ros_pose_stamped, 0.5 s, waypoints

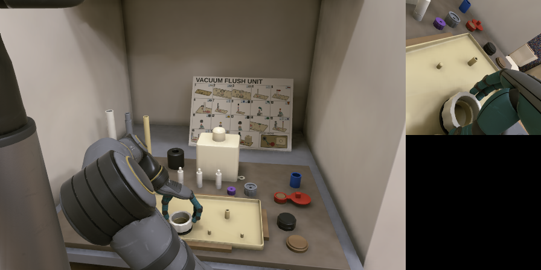R 363 129 58, 1 0 -100, 12 -99 0, 57, tips 13 4 104, 17 73 105, 3 73 105. Base. Camera -223 -5 541, 91 12 -40, 13 -99 0
pose: {position: {x: 0.3627, y: 0.1291, z: 0.0580}, orientation: {x: -0.998, y: -0.060, z: -0.003, w: 0.000}}
gripper: {position: 0.0567}
thumb: {thumb_x: 0.0132, thumb_y: 0.0037, thumb_z: 0.1044}
index: {index_x: 0.0172, index_y: 0.0729, index_z: 0.1052}
middle: {middle_x: 0.0033, middle_y: 0.0732, middle_z: 0.1054}
base: {forward: 0.0000, left: 0.0000, turn_left: 0.000}

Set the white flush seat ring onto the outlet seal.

pose: {position: {x: 0.3601, y: 0.1323, z: 0.0566}, orientation: {x: -0.769, y: -0.639, z: 0.000, w: 0.000}}
gripper: {position: 0.0647}
thumb: {thumb_x: 0.0134, thumb_y: 0.0007, thumb_z: 0.1044}
index: {index_x: 0.0172, index_y: 0.0779, index_z: 0.1052}
middle: {middle_x: 0.0033, middle_y: 0.0782, middle_z: 0.1054}
base: {forward: -0.0001, left: -0.0001, turn_left: 0.000}
